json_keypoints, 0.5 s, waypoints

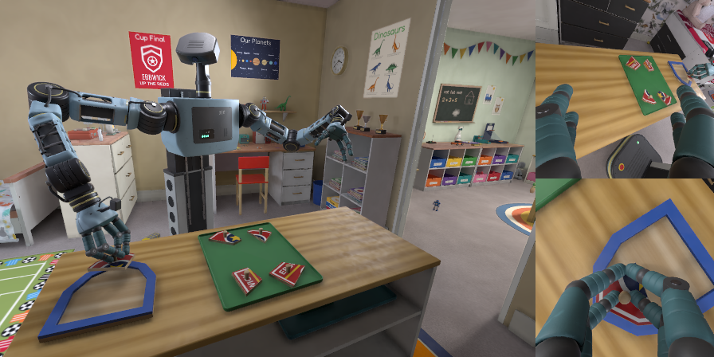R 364 -476 862, 40 24 -89, 51 -86 0, 0, tips 19 -5 131, 19 8 130, -19 12 131, -19 -12 131. L 532 265 1072, 37 -76 -53, -65 -62 44, 112, tips 19 66 131, 19 -66 131, -19 -66 131, -19 66 131. Base. Camera 1009 -627 1241, -65 70 -30, 73 68 3
{"right": {"points": [316.7, -504.4, 968.5, 359.4, -467.4, 862.2, 369.5, -484.7, 862.2], "thumb": [18.6, -5.3, 130.6], "index": [18.6, 7.8, 130.4], "middle": [-18.6, 12.1, 131.0], "ring": [-18.6, -12.3, 131.0]}, "left": {"points": [487.8, 356.9, 1135.8, 488.9, 224.5, 1101.2, 574.6, 305.9, 1043.1], "thumb": [18.6, 66.1, 131.0], "index": [18.6, -66.2, 131.0], "middle": [-18.6, -66.2, 131.0], "ring": [-18.6, 66.2, 131.0]}, "base": [0.0, 0.0, 0.000]}

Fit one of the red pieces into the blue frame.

{"right": {"points": [311.0, -516.6, 950.4, 352.3, -479.6, 843.5, 362.8, -496.6, 843.5], "thumb": [18.6, -2.7, 129.6], "index": [18.6, 4.5, 129.5], "middle": [-18.6, 6.5, 129.2], "ring": [-18.6, -6.0, 129.0]}, "left": {"points": [487.9, 357.2, 1135.7, 489.0, 224.7, 1101.1, 574.7, 306.1, 1043.0]}}
